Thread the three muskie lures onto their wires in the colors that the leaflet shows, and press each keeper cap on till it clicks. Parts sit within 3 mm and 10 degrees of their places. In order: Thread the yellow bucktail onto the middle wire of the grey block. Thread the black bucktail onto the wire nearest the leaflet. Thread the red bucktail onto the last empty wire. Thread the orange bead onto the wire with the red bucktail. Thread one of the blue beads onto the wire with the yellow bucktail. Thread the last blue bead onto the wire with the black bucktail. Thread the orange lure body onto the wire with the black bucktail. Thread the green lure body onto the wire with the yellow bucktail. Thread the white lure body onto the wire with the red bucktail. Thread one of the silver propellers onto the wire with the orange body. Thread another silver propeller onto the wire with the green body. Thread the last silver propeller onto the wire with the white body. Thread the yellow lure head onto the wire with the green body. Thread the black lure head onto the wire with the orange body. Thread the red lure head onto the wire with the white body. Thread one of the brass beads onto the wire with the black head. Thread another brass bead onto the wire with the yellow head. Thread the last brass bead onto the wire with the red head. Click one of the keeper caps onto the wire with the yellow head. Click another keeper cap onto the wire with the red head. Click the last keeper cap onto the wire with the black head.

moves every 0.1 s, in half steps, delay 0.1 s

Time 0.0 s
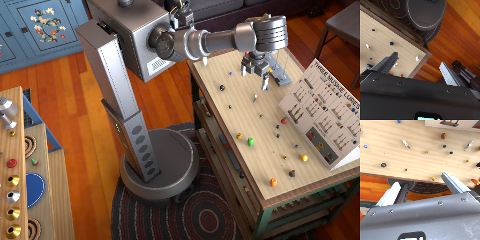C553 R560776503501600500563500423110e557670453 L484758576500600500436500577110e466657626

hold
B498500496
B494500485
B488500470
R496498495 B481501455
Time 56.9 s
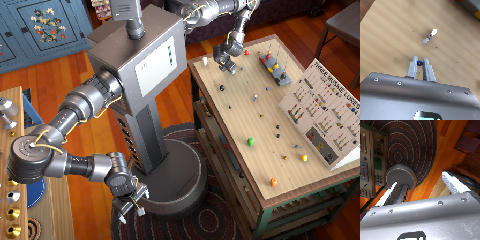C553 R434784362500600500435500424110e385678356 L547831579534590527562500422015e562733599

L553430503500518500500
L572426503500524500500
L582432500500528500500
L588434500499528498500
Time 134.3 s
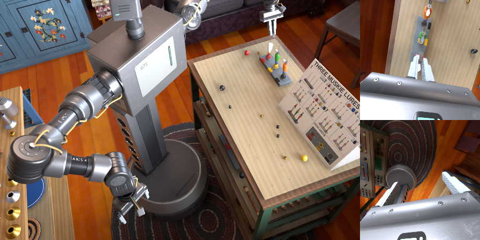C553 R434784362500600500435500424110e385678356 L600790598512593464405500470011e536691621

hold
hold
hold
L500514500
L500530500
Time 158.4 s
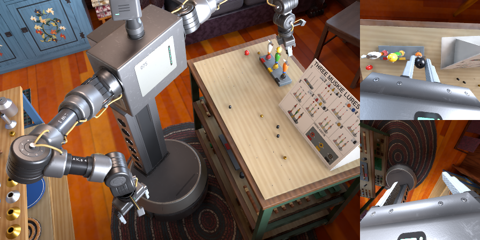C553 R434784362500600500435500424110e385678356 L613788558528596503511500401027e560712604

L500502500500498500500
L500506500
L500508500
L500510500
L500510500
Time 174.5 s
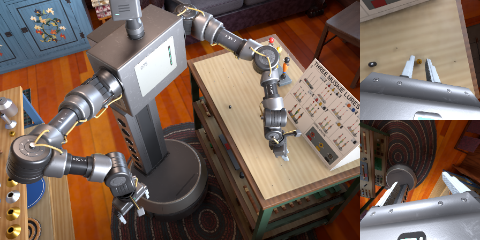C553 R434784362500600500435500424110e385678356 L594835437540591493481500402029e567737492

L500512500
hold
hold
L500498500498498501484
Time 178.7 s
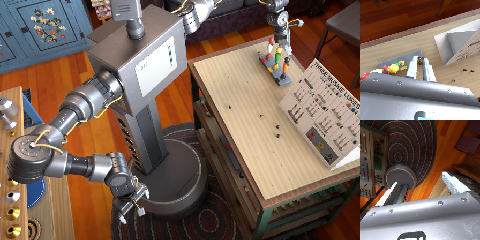C553 R434784362500600500435500424110e385678356 L614788558539591491479499402015e551716613

hold
hold
L499502498
L499506498
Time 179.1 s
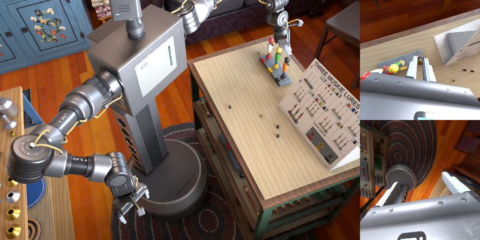C553 R434784362500600500435500424110e385678356 L614788558540591491479499402015e551716613

L500508500
L500510500
L500510500
L500506500
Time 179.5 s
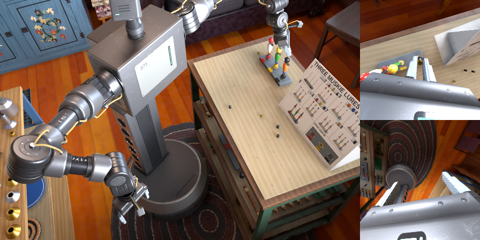C553 R434784362500600500435500424110e385678356 L614790558539591491479499402015e551716613

L500502500
hold
hold
L500508500
L500516500
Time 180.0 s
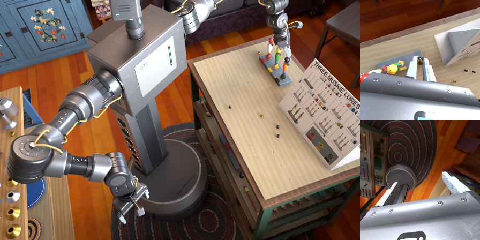C553 R434784362500600500435500424110e385678356 L614791558539591491479499402015e552716613

L500518500
L500514500
L500510500500502500500
L500506500500502500513
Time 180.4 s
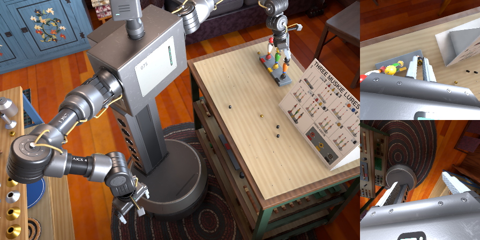C553 R434784362500600500435500424110e385678356 L614794558539591491479499402015e552716612

hold
hold
hold
hold
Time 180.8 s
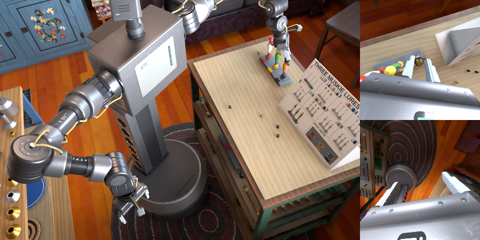C553 R434784362500600500435500424110e385678356 L614794558539591491478499402028e552716612

hold
L500494500
L498486501
L490476503
L477472501
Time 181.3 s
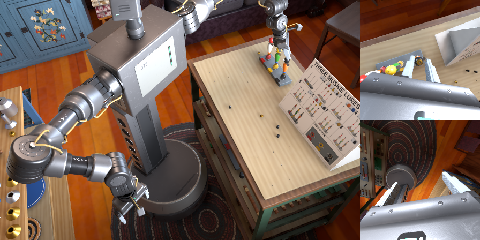C553 R434784362500600500435500424110e385678356 L613791558539591491478499402028e551716613

L451482484500506500500
L430498461500510500500
L432522435501516502500
L448542420501520502500
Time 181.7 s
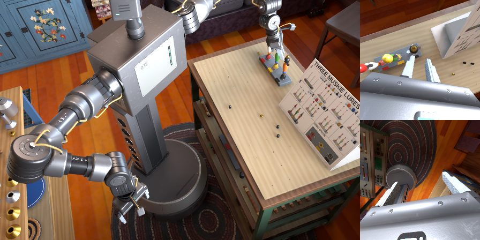C553 R434784362500600499435500424110e385678356 L601791551539591488472499404028e550716614

L458556410500520500500
L460558410500520500500e562492441
L460556410500522500500e565490432
L460554410498522501500
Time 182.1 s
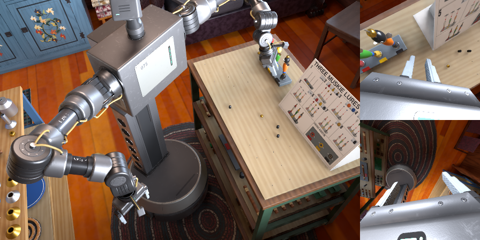C553 R434784362500600500435500424110e385678356 L593802533537591483458500409028e563714601

L459554412498520501500
L458556410500520500500e557524414
L460556410500520500500
L460556410498522501500
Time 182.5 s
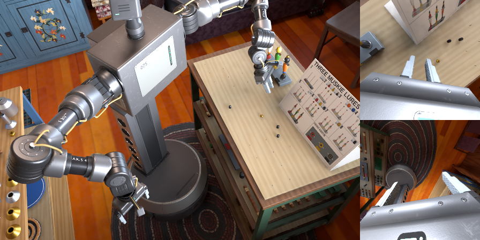C553 R434784362500600500435500424110e385678356 L584814514534592478445500416028e574718583

L462554416498520501500
L465552425500518500500
L476548449500512500500
L489542476
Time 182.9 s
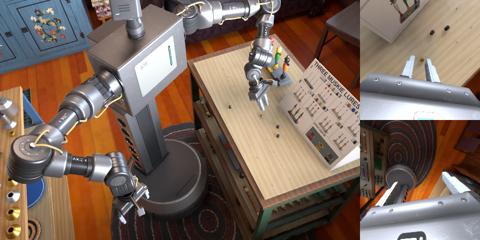C553 R434784362500600500435500424110e385678356 L577825499531592474435500424028e580726566

L496530495
L501516502
hold
L500500500
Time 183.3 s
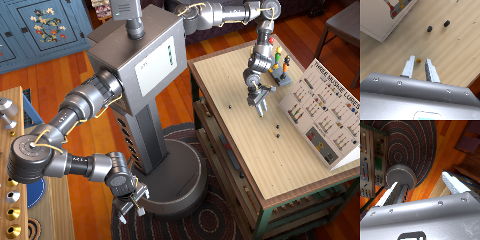C553 R434784362500600500435500424110e385678356 L577830499531591474435500424028e579729565

L499498498500502500500
hold
hold
L498516501
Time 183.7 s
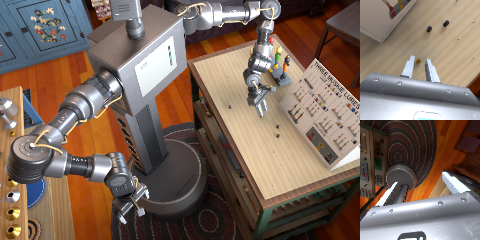C553 R434784362500600500435500424110e385678356 L577830498530591473435500424028e579729565

L498530501e499516490
L499536498e499520490
L501530498e498518492
L500522500e499512496
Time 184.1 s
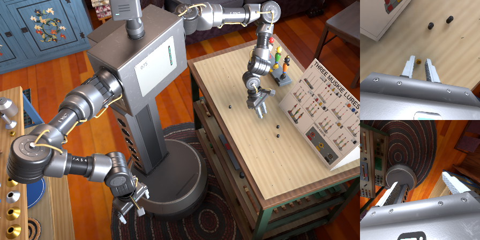C553 R434784362500600500435500424110e385678356 L577836498530592474435500424028e579733563

L499512502
hold
L500502500499498498500
hold
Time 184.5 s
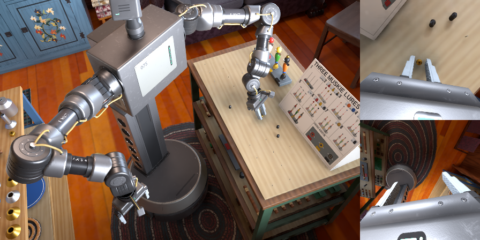C553 R434784362500600500435500424110e385678356 L576838498531591474435500424028e579734563

L500500500500500500484
hold
hold
hold
